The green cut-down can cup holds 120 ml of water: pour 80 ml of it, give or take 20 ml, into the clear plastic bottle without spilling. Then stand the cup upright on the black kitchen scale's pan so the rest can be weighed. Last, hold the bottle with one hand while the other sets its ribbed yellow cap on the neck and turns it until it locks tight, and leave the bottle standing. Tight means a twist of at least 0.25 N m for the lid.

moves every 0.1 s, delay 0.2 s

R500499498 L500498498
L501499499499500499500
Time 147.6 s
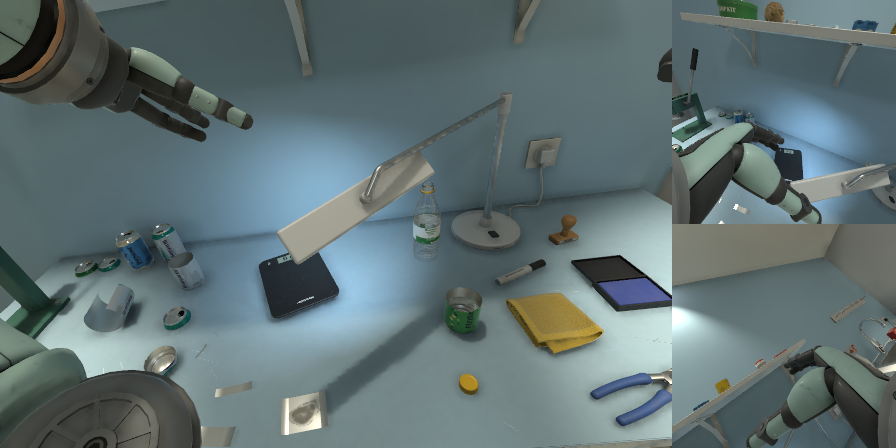C534 R541501291448487584583467546081t513490603i518589604m503590605e594569239 L468514325560566546571484431081t513510603i518411604m503411605e393515293

L504501500495499497500
L508504503489497493500e505497508
L514508506480495487500e508496512
L519511509472492483500e512497519
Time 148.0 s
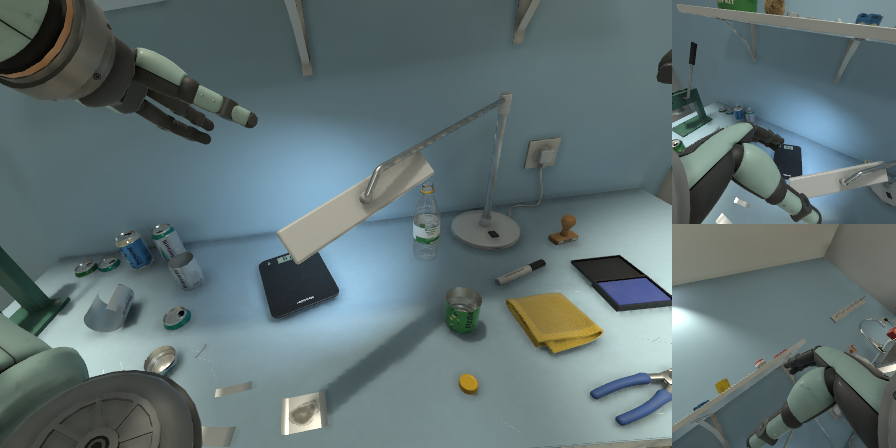C534 R541501291448487584583467546081t513490603i518589604m503590605e594569239 L470516326562566541571474434081t513510603i518411604m503411605e395515295

L523515511464486480500e515499525
L526518514456480478500e517502529
L527519517448473478500e518507532
R500498498 L526521520441465481500e518513534
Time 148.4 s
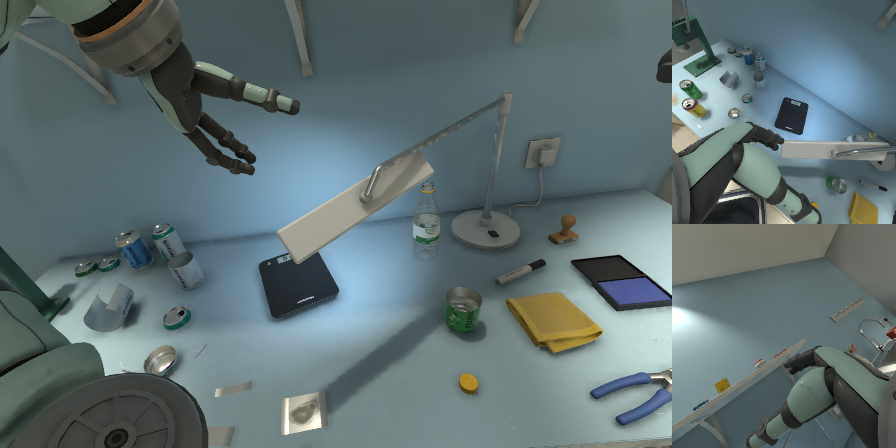C534 R541501291448487585583467546081t513490603i518589604m503590605e594569240 L480522331576562521565428476081t513510603i518411604m503411605e400514305

L523523526435459485500e517520534
L519524532430455489500e514526531
L513525539426452494500e511532528
L505527547423452499500e508537524
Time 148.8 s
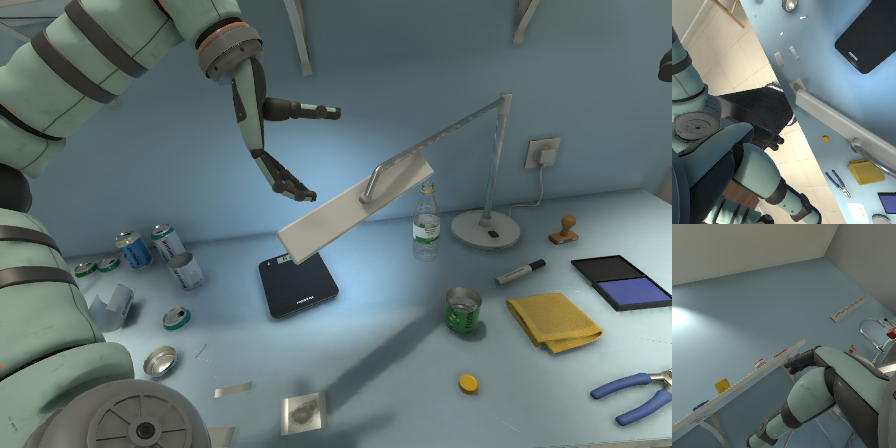C534 R541501291448487585583467546081t513490603i518589604m503590605e594569239 L490533343581557512527445579081t513510603i518411604m503411605e407522319

L495531554422454501500e504540519
L485535558424458501500e500543513
L473539559428462500500e496541507
L464540556434467498500e494539502
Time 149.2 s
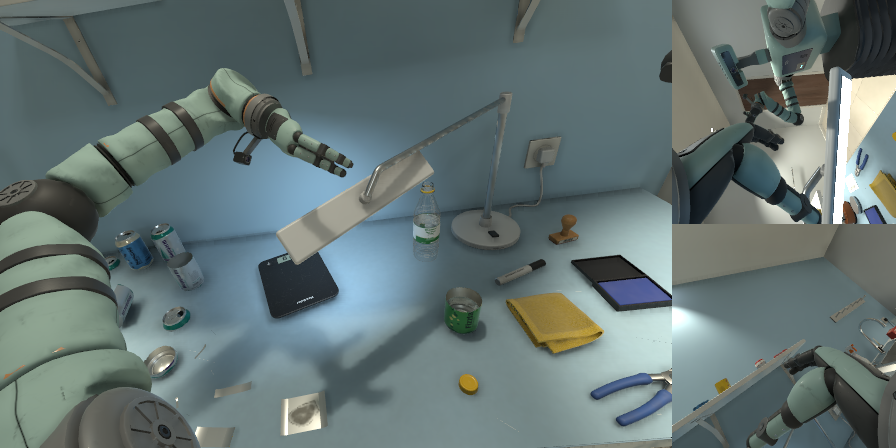C534 R541501291448487584583467546081t513490603i518589604m503590605e594569239 L489547366578562496463553576081t513510603i518411604m503410605e409539327

L458539549442471496500e492535498
L457536540452475495500e491530495
L460530530463480495500
L469521520474486495500
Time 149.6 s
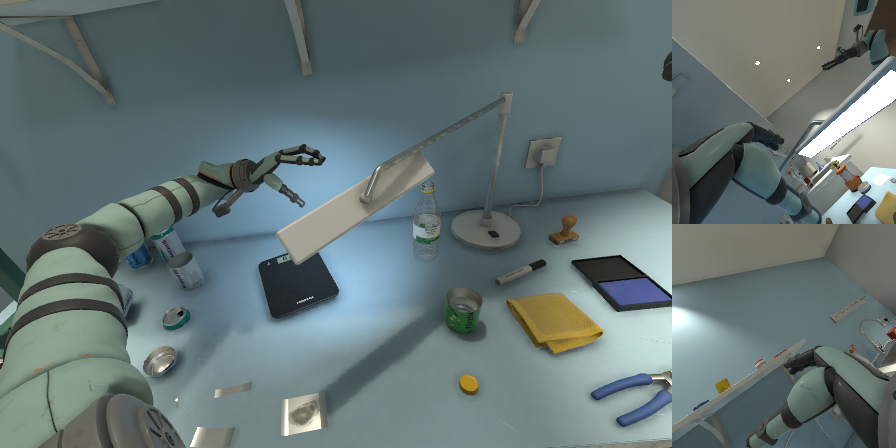C534 R541501290448487584583467546081t513490603i518589604m503590605e594569239 L471565388587546483451586487081t513510603i518411604m503410605e405553326

L481511510485492497500
L493503502495497498500
L500498498500499499500
hold
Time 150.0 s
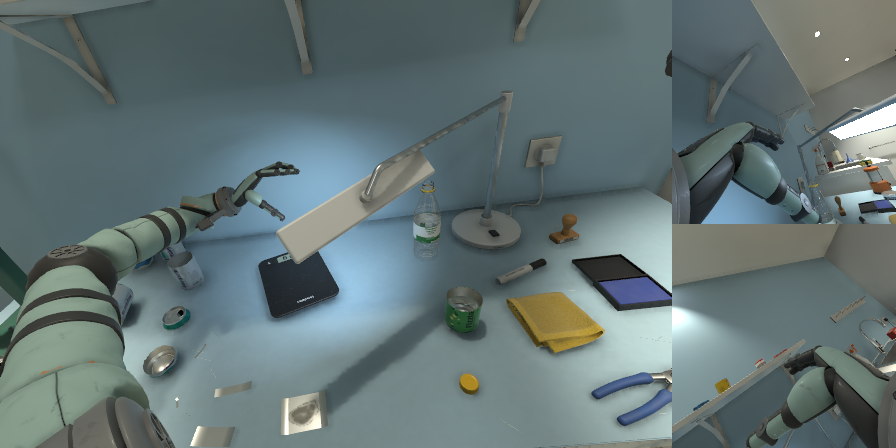C534 R541501290448487584583467546081t513490603i518589604m503590605e594569239 L461572395592537484460581457081t513510603i518411604m503410605e404557324

hold
hold
L500497498
L503500497499500501500
L509506493495499501500
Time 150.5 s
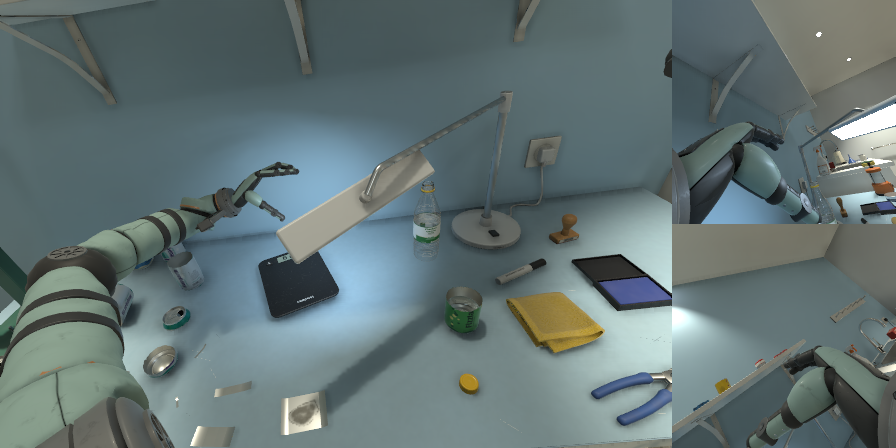C534 R541501291448487584583467546081t513490603i518589604m503590605e594569239 L461571395592537485460581458081t513510603i518411604m503410605e404557324

L517514488491498501500
L525523484487496502500
L531528482484495503500
L534531480483495504500
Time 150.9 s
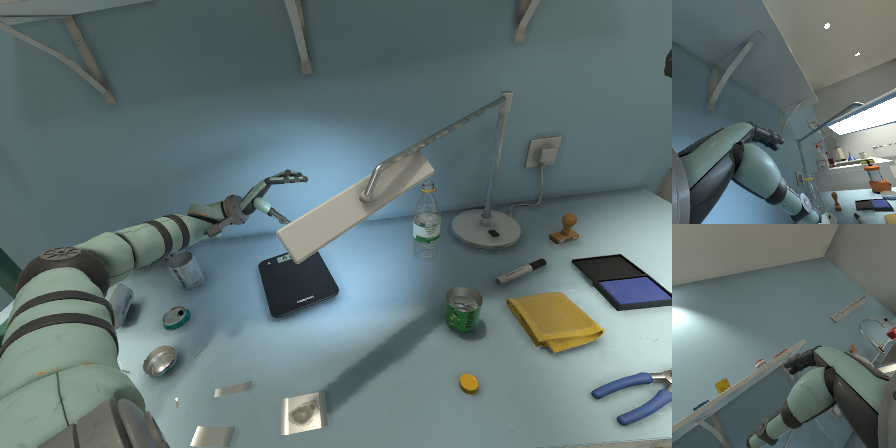C534 R541501290448487584583467546081t513490603i518589604m503590605e594569239 L469578391592536483461574446081t513510603i518411604m503410605e401556322

L536532479483496504500
L536531479483496503500
L535531480483495503500
L535531480483495504500
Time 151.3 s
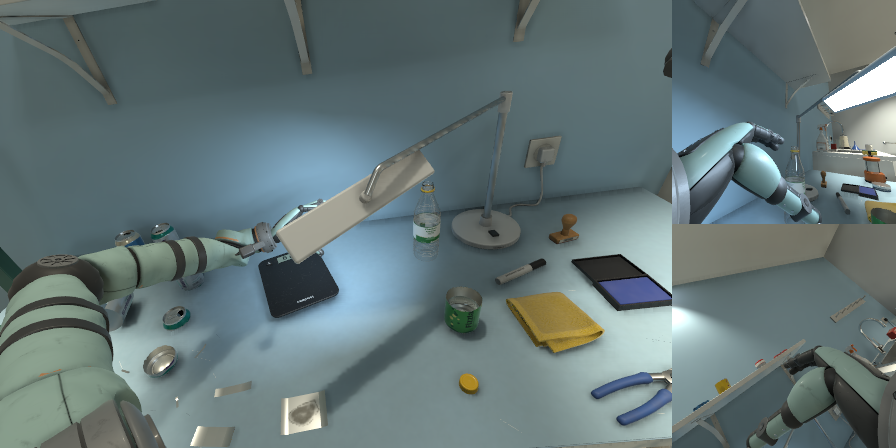C534 R541501291448487584583467546081t513490603i518589604m503590605e594569239 L484593383591535480462556426081t513510603i518411604m503410605e400560321

L535529480483495504500
L534528480483495503500
L533528481483495503500
L533527481483496503500
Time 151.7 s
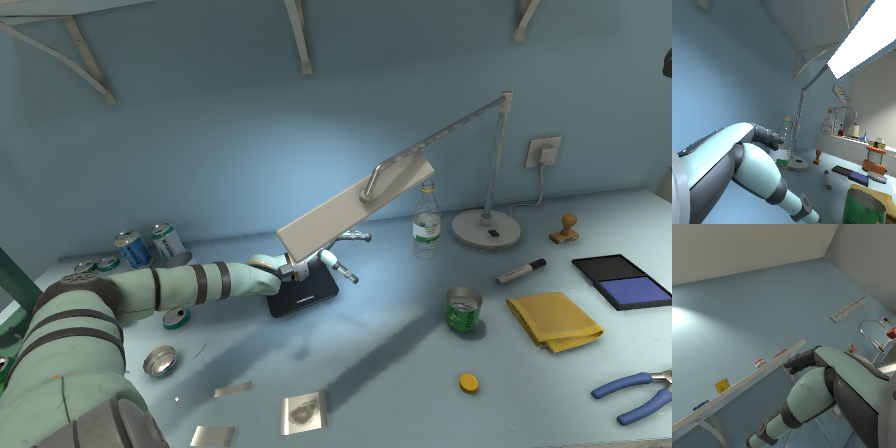C534 R541501291448487584583467546081t513490603i518589604m503590605e594569239 L499607375591534478466533412081t513510603i518411604m503410605e402570321

L533526481483496503500
L534524482484496503500
L532520484487496503500
L524513488493498502500
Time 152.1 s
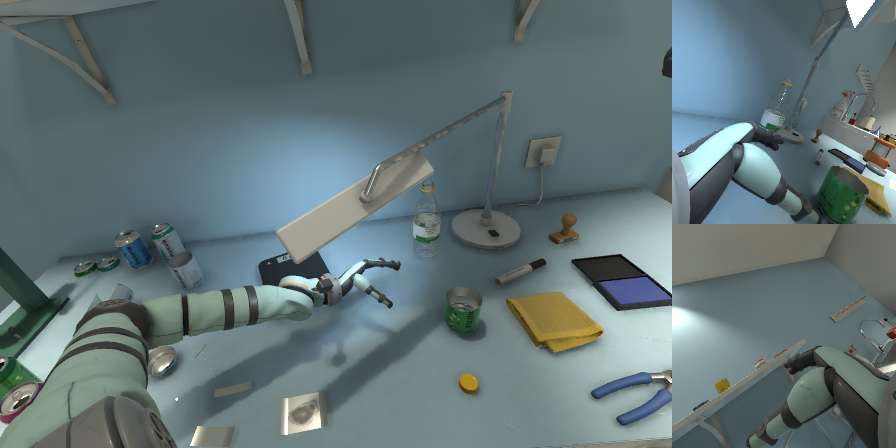C534 R541501291448487584583467546081t513490603i518589604m503590605e594569239 L514619367592531475472507404081t513510603i518411604m503410605e409584321

L515506493497499501500
L506501497
hold
L500498499
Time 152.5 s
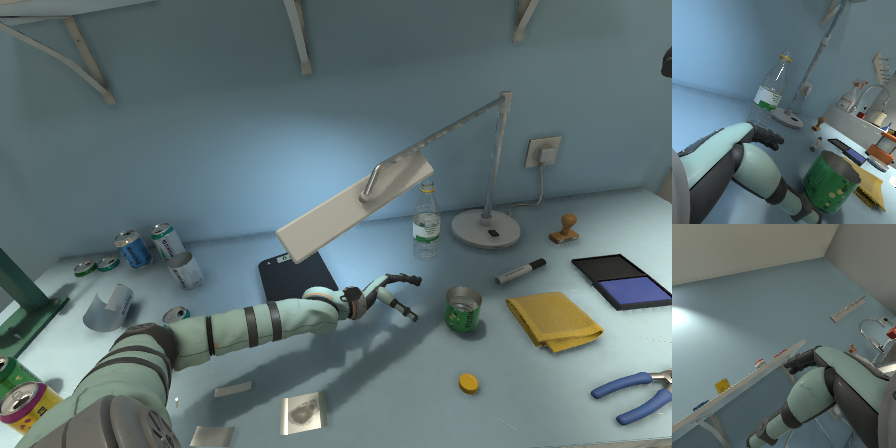C534 R541501291448487584583467546081t513490603i518589604m503590605e594569239 L522624364592531475474500403081t513510603i518411604m503410605e413592319

hold
L503499498
L509500496
L517502493
L526505491
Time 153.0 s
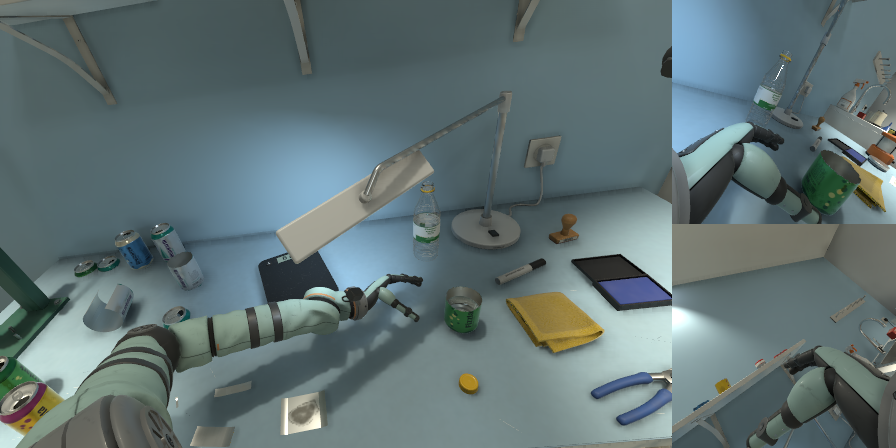C534 R541501291448487584583467546081t513490603i518589604m503590605e594569239 L523624364592531475474500403081t513510603i518411604m503410605e415594319

L532507490
L533508489
L531508489
L527507491
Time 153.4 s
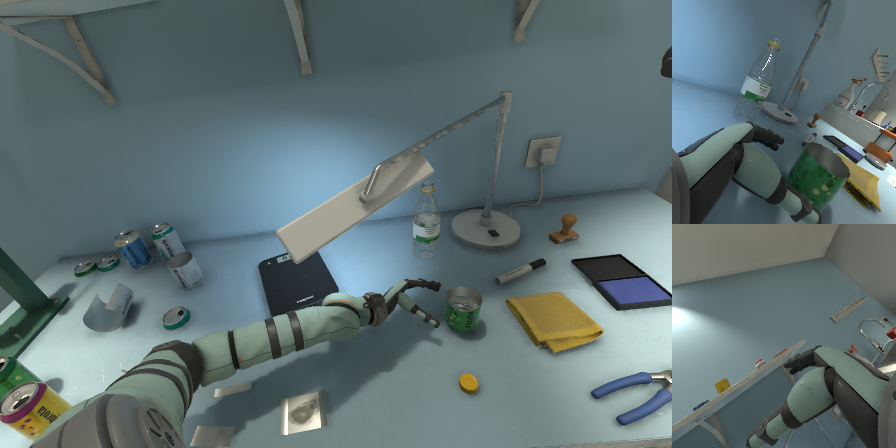C534 R541501291448487584583467546081t513490603i518589604m503590605e594569239 L535627361592531475474500404081t513510603i518411604m503410605e425605316

L521505493
L514503494
L508501496
hold
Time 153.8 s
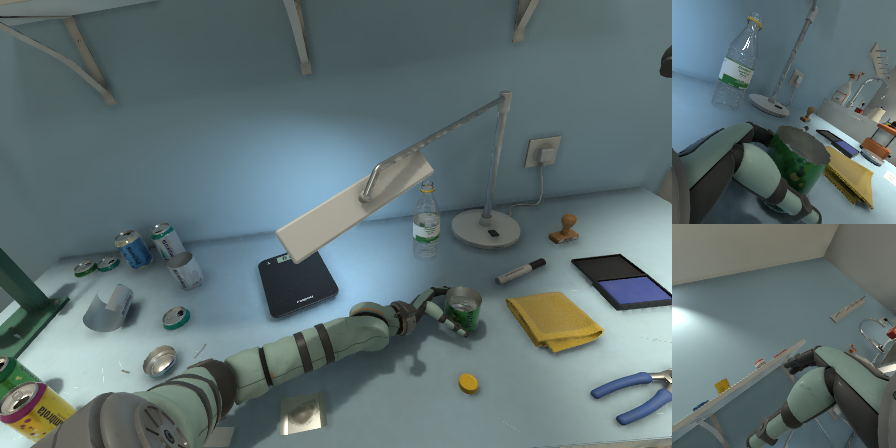C534 R541501291448487584583467546081t513490603i518589604m503590605e593569239 L545631358592531475474500403081t513510603i518411604m503410605e434611314

hold
hold
hold
hold
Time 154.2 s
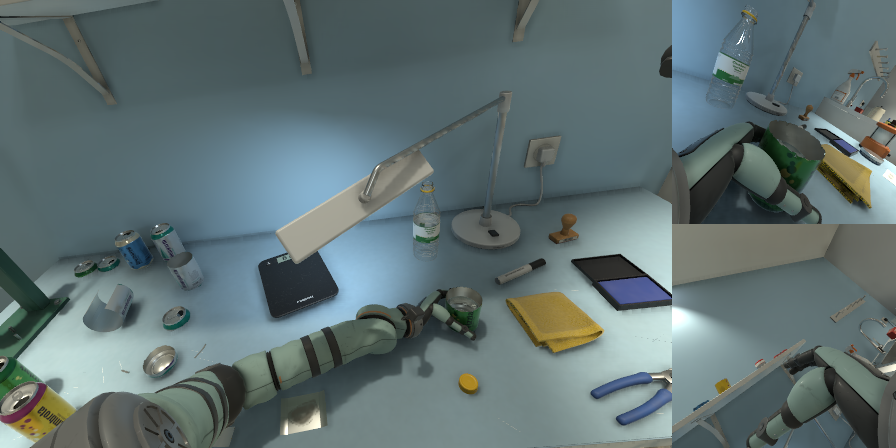C534 R541501291448487584583467546081t513490603i518589604m503590605e594569239 L547631358592531475474500403081t513510603i518411604m503410605e435611313

L499497498
hold
L500497498
hold
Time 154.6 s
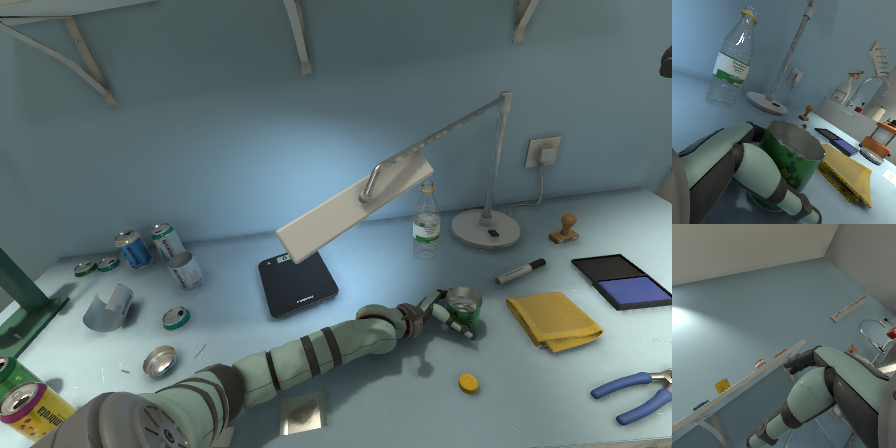C534 R541501291448487584583467546081t513490603i518589604m503590605e594569239 L546631357592531475474500403081t513510603i518411604m503410605e435611313

hold
Lt500497501i500503501m500504500
Lt500495501i500505501m500505500
Lm500505500
